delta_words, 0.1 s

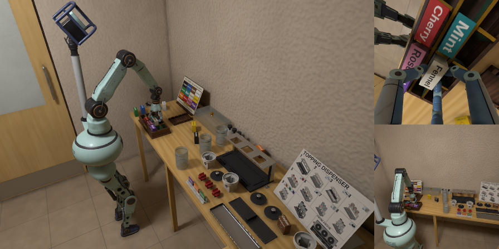R -295 1053 1789, -9 99 -7, 88 11 47, 32, tips 0 -28 147, 17 13 145, -18 13 145. Base. Camera 1130, -2 53 85, 100 5 0

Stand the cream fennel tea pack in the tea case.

R down 13 tipaway 0 close 16t500510496i496493498m504494498 B500500500
